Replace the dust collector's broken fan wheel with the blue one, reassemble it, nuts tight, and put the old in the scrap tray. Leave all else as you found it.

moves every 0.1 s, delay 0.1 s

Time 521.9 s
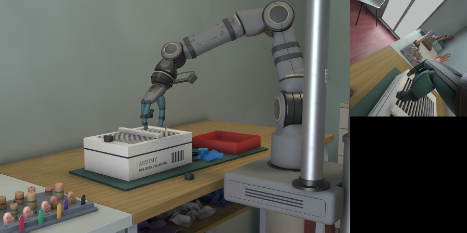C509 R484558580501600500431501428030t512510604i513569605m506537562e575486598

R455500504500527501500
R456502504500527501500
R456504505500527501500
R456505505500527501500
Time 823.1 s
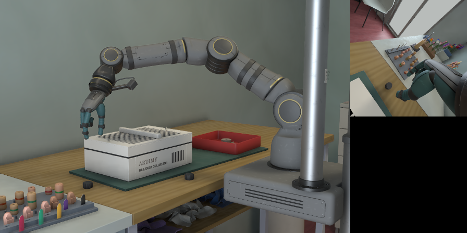C509 R446564564501600500449501414029t513510605i513568605m505537563e535511599

R492565488
R497554495
R499540497
R500524500
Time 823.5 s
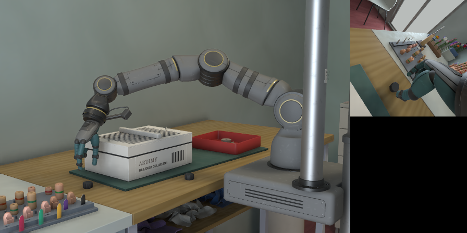C509 R443582560500600500451500413029t513510605i513568605m505537563e529520598

hold
hold
R501501501
hold
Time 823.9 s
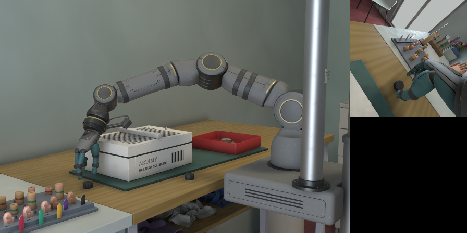C509 R443587559500600500451500413029t513510605i513568605m505537563e528522598

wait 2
R500504501t500506500i500495500
R500509501
R500514501i500495500
R500515501t500505500i500495500
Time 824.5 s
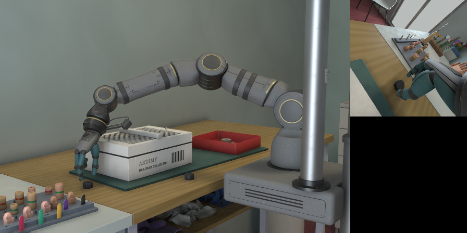C509 R443588559500600500451500413024t513514605i513565605m505537563e528523598

R500514501t500504500i500495500
R500511501t500504500i500495500
R500507501t500505500i500495500
Rt500505500i500495500
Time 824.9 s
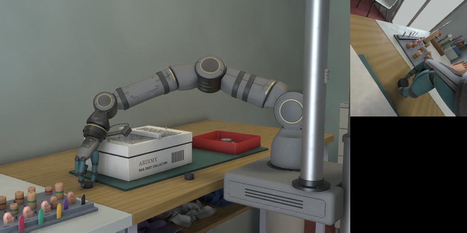C509 R443593560500600500451500413017t513519605i513560605m505537563e527525598

Rt500505500i500494500
Rt500502499i500497499
Rt500507498i501493498m500500498
Rt501512496i502488496m500500497
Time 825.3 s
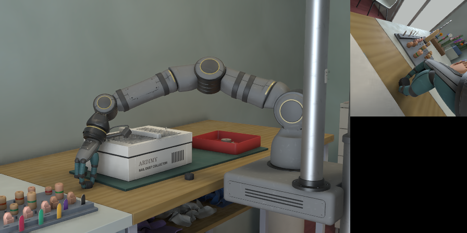C509 R442594560500600500451500413012t513521605i513556606m505537563e527525598

Rt501514496i502487496
Rt501514496m500500497
R501498500i501487496m500500497
R501494501
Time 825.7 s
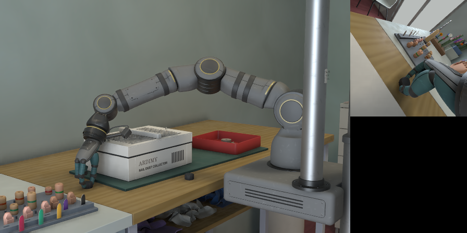C509 R442594560500600500451500413011t513523604i513555605m505537559e527525598

R501487501m500500497
R500477501
R501466501
R501453503m500500498
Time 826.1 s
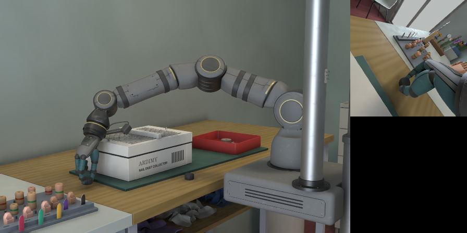C509 R443590560500600500451500413011t513523604i512555605m505537556e527524598

R503443506499499500500
R506438513499497500500
R511438521499494500500m500501498
R516446532500490500500
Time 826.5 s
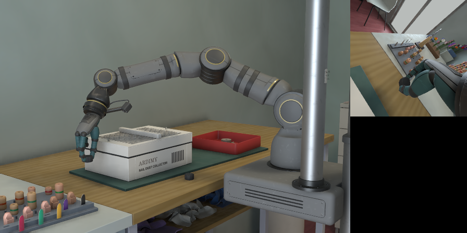C509 R443574562500600500453500412011t513523604i512555605m505537554e530518598

R522456542500487500500e513491518
R524471547500486500500
R524484548500486499500
R520493540500489499500
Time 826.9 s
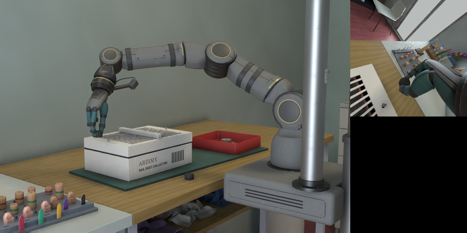C509 R449561573499600500464500407011t513523604i512555605m505538553e534514602

R515498530500492499500
R509500518500495500500
R505500510
hold
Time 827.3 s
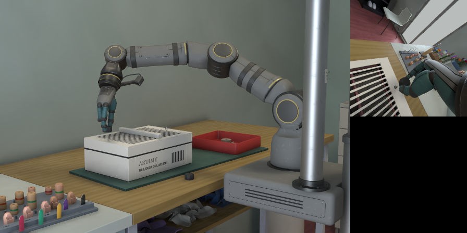C509 R454560582500600500472500404011t513523604i512555605m505538553e536515607

hold
hold
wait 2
R501503501
R501507501
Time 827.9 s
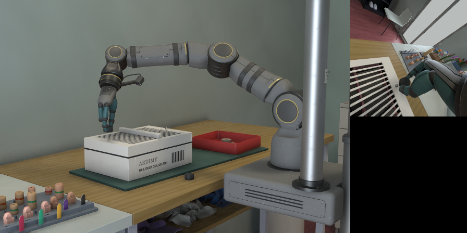C509 R454560583500600500473500404011t513523604i512555605m505538553e537515607

R502510502
R502512502
R502512502
R501512501
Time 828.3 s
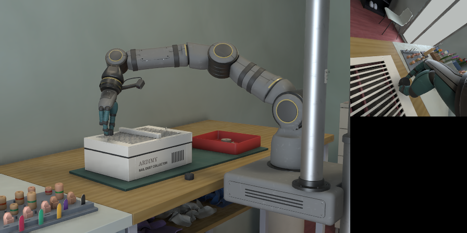C509 R455563583500600500473500404011t513523604i512555605m505538553e537515608

R501509501
R501507501500501500500
R501504501500507500500
R501503501500515500500
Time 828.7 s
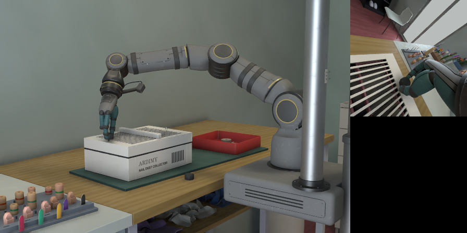C509 R455566583500600500472500404011t513523604i512555605m505538553e537515609

R501503501500522500500
R500503501500526500500
R500503501500530500500
R500503501500533499500
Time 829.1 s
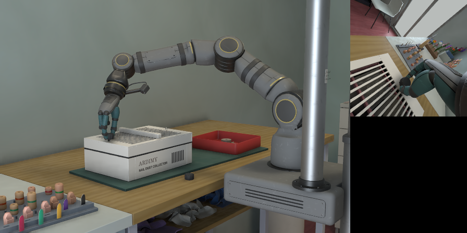C509 R455566583500600500453500412011t512523604i513555605m505538553e541511610

R501503500500537499500
R501502500500540500500
R500502500500542500500
R500502501500543500500
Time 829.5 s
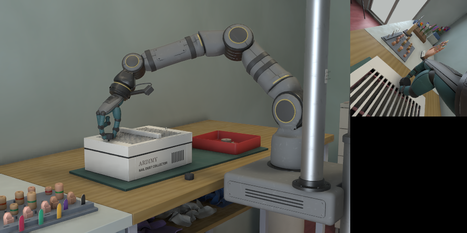C509 R455566583500600500424500435011t512523604i513555605m505538553e548502607

R500503501500543500500
R500503501500544500500
R500502501500544500500
R501500501500544501500
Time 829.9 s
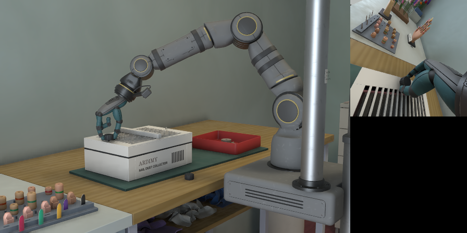C509 R454567583501600500403501474011t512523604i512556605m505538553e552494596

R501498501500544501500
R501498501500544501500
R500497501500544501500
R500497501500544501500
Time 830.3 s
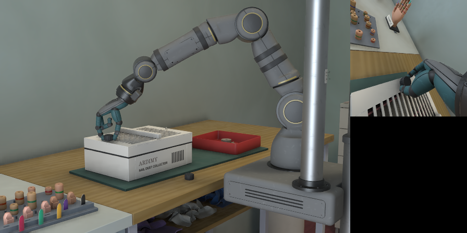C509 R455567583501600500402501519011t512524604i512556605m505538553e553490583

R500497502501544501500
R500496502501544501500
R500496502501544501500
R500495501501542501500
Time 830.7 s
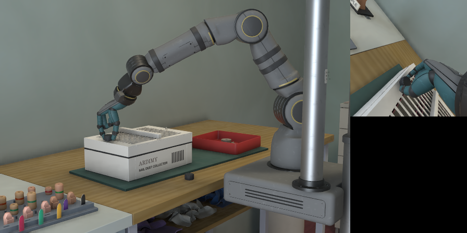C509 R454567583501600499420501560011t512523604i512556605m505538553e551491574

R500495501501531501500
hold
hold
hold
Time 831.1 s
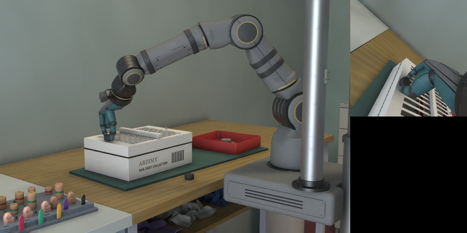C509 R454566583500600500443500582011t512523604i512555605m505538553e547495569

R500496501500501500500
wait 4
R501499501
hold
hold
hold
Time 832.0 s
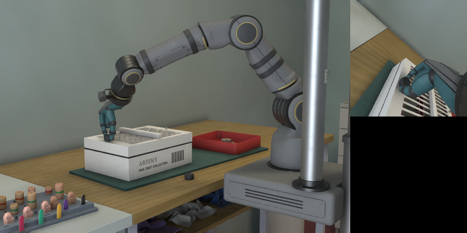C509 R454566583500600500444500583011t512523604i513555605m505538553e546495568

R501499501
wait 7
R501498501t502511497i502489497
R501496500500501500500t501504499i501496499
R502496498t500499500i500501500
R503497495500500500500
R505499493t500498500i500501500
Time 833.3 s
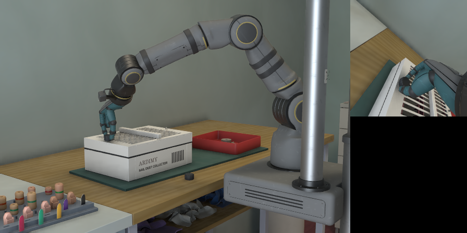C509 R455566583500600500444500583013t513522604i513557605m505538553e546495568

R507500491500499500500t500497500i500501500
R508500493500496500500t500494500i500502499m500500501
R510500496500492500500t500491500i500505499m500499504
R511501499499489500500i501503499m500500505
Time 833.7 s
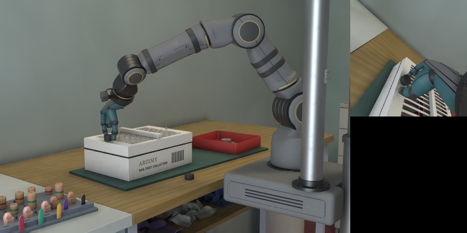C509 R456566581500600500443500582022t512518604i512567606m505538553e547494568

R511500502499487500500m500500505
R510500503500486500500i501497500m500500505
R510500503500486500500i500494500m500499504
R510500501500486500500i500493500m500499503
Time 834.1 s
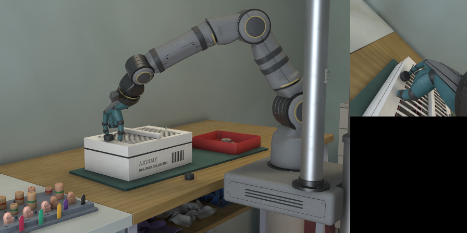C509 R459566581500600500432500574030t512512604i513572605m505537560e551491569

R510500500500486500500i500492500m500500502
R509499499500486500500i500491500
R509500498500486500500i501490500m500500501
R508500497499486500500i501489500
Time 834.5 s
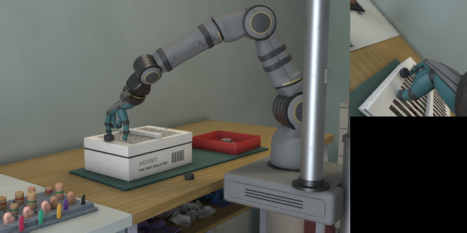C509 R461566581500600501423499564030t512512604i511571605m505537562e555489571

R507500496499486500500i502489500
R506499495499485500500i503490500
R505500494500485500500
R503500494500485500500
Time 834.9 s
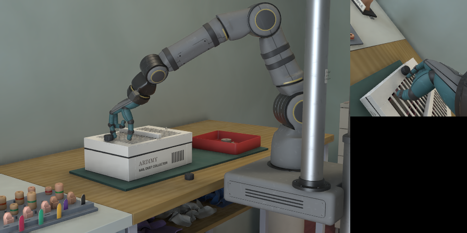C509 R464566581500600500415500552024t512512604i512561605m505536562e559487573

R502501495500485500500i501501500
R500500496500486500500i501504500
R499500497500486500500i500505501
R497500497500486500500i500506501
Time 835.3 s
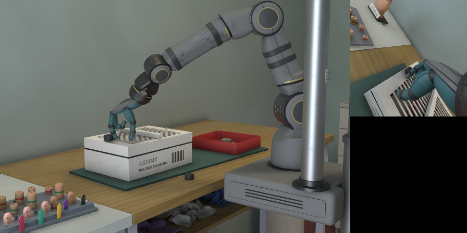C509 R464566579500600500408499539024t512512604i514560605m505536562e561486574

R496500499500486499500i500507501
R495500500499486500500i499507500
R494500501499486500500i499508500
R493500503499486500500i499509500
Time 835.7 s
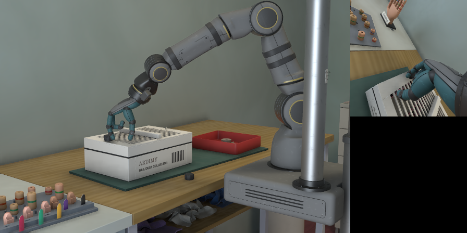C509 R463566578500600500403500525025t512512604i514563605m505536562e561486576

R493500505500487500500
R493500507500487500500i498507500
R493500508500487500500i498507500
R493500509500487500500i498506500
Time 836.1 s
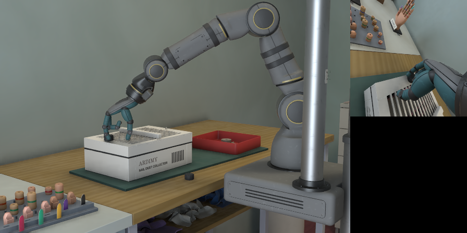C509 R461566578500600500401500510027t512512604i514566605m505536562e559487579

R494500510500487500500
R495500510500487500500
R496500511499487500500i497502499
R497500511499486500500i497500499
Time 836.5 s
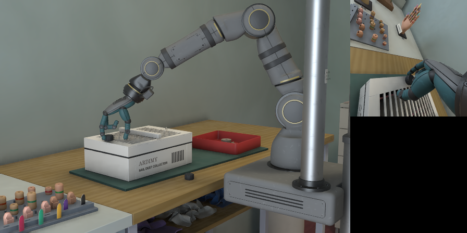C509 R459566580500600500400500496030t512512604i513572606m505536562e558488583

R497499510499486500500i498497499
R497499510500486500500i500495500
R498499510500487500500i500494500
R499499508500491500500i501494500
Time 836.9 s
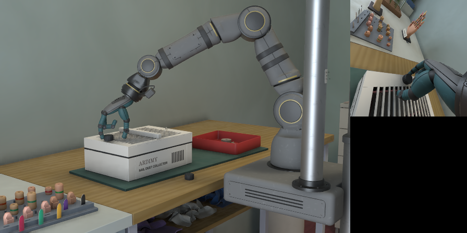C509 R458566583500600500402500482030t512512604i511572605m505536562e556489588

Ri501494500
Ri501493500
hold
Ri501492500
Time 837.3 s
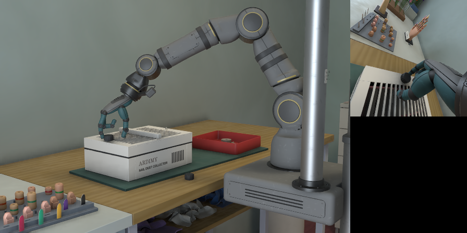C509 R458566584500600500403500475029t512512604i512570605m505536562e556490591

hold
R502500502500499500500i501491500
R502500504500496500500
R501500506500493500500i501490500
R502500508500490499500
R502500510500488499500i501489500
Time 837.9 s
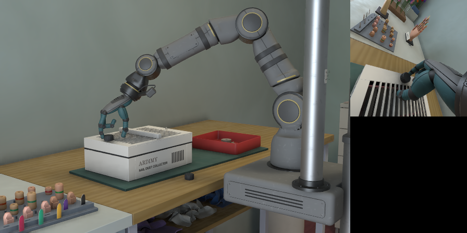C509 R458566585499600500404500472029t512511604i512569605m505536562e555491592

R503500510499488499500
R504501510499487500500i502489499
R505501508500487500500i502489499
R506500507500487500500
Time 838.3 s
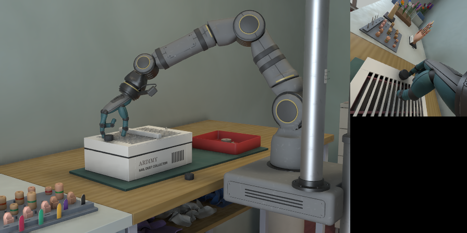C509 R458566587500600500408500461028t512512604i512568606m505536562e555493596

R506500506500487500500
R507499505499487500500i502492499
R507499504499487500500i502496499
R507500503500486499500i501499500
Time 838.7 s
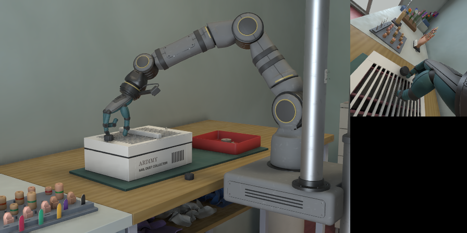C509 R459566590499600500414500450024t512512604i513560605m505536562e554494600

R506500502500487499500i500503501
R505500501500487499500i500505501
R505500500500487500500i500506501
R505500498500487500500i500507500
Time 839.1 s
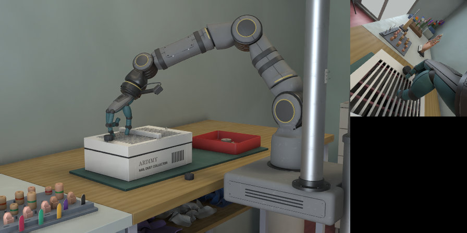C509 R461566591500600500421500438023t512512604i514559605m505536562e554496603

R503500497500487500500i500508500
R502501496500487500500i500508500
R501501495500487500500i500509501
R499501494500487500500i500510501
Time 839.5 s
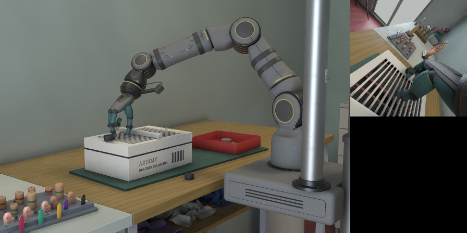C509 R462566590500600500430500428024t512512604i513561605m505536562e553497605

R498501493500487500500i499511500
R496501494500487499500i499512500
R494501494500488499500i499513500
R493500494500488500500
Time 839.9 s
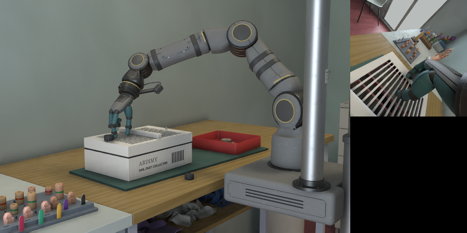C509 R462566589500600500441500419025t512512604i514562605m505536562e551500607

R491500495500488500500i498514500
R491500497500488500500
R491500498500488500500i497508499
R491500499501488500500i497502499
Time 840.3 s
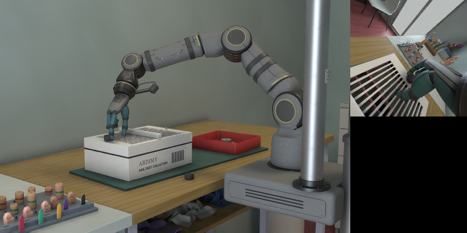C509 R460566587500600499452500412031t512512604i514573606m505536562e547504607

R492500499500488500500i498498500
R492500500500487500500i500494500
R492500500500487500500i501492500
R492500501500487500500i501492500
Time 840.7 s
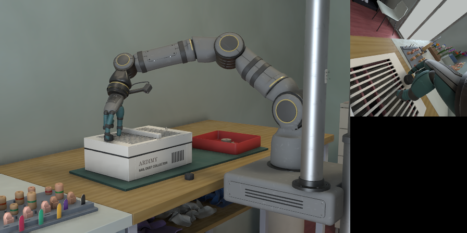C509 R458566586500600500464500407031t512512604i511574605m505536562e541509607

R492500502500488500500i501492500
R492500503500489500500i500492500
R494500504500492500500i500492500
hold
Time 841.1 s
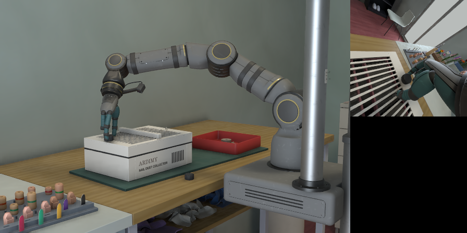C509 R455566586500600500477500403029t512512604i513570605m505536562e536515606

Ri500492500
Ri501492500
Ri501491500
hold
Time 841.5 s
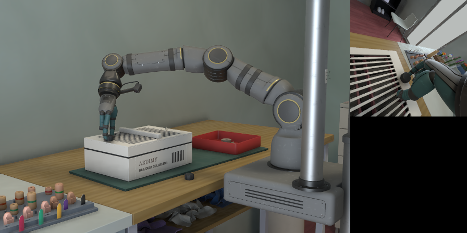C509 R454566586500600500481500402029t512512604i512570605m505536562e534518605

Ri501490499
R500500503
R498500504i501489499
R497500506
R497500507
R498500508i500489499
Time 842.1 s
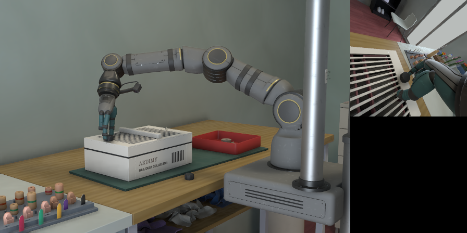C509 R453566586500600499481500402028t512512604i513569605m505536562e533518605

R498500508
R499500508i501488499
R499499508
R501499508i503489499
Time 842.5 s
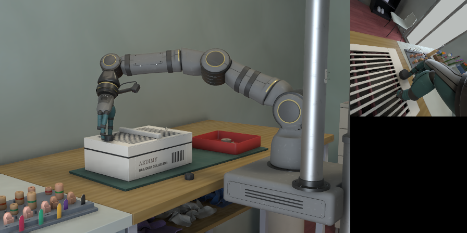C509 R452566588500600499481500402028t512512604i511568605m505536562e532520604

R502499508i503490499
R503500508500499500500
R503499507i502496500
R504499507i502499500
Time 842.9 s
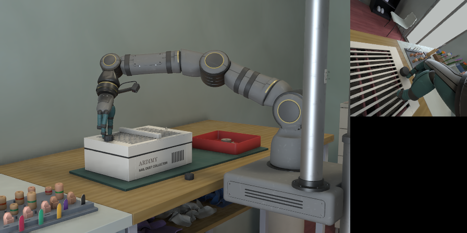C509 R452566590500600500481500402024t512512604i513561605m505536562e531521605

R505499506i501502500
R505499506i500504501
R506500505i500505501
R507500504i500506501
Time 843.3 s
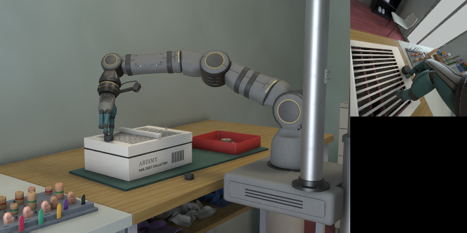C509 R453566592500600500481500402024t512512604i514560605m505536562e532521605

R508500502i500506500
R508500501i500507500
R509500499i500507500
R509500497i500508500
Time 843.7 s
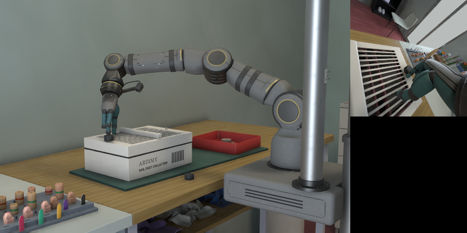C509 R455566594500600500481500402025t512512604i513562605m505536562e534519607

R508500496i500508500
R507500494i500509500
R506500493i500510500
R505500492
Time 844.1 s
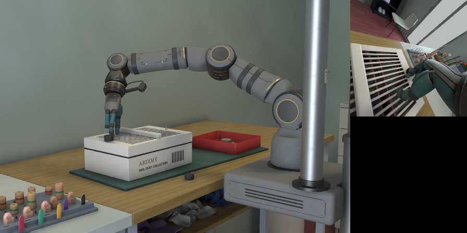C509 R457566593500600500481500402025t512512604i513563605m505536562e536516608

R503500491i500512500
R501500491
R500500491i499513500
R499500491i498514500
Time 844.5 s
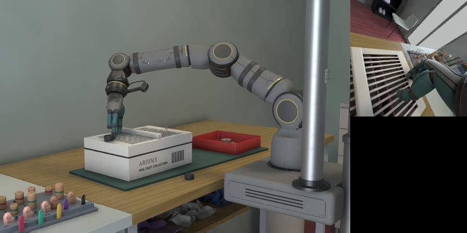C509 R459566592500600500482500402025t512512604i514563605m505536562e538514608

R498500491
R496500492i497512500
R496500493
R496500495i496503499
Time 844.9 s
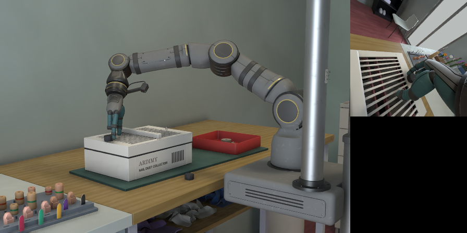C509 R459566589501600500482500402031t512512604i514574606m505536562e538514608

R496500496i497498500
R496499497i498495500
R496499497i500494500
R495499498i500493500
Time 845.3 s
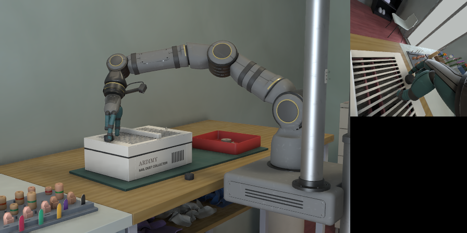C509 R458566587500600500482500402032t512512604i511576605m505536562e537514607

R495499498i501493500
R495500499i501492500
R494500501i501492500
R494500502
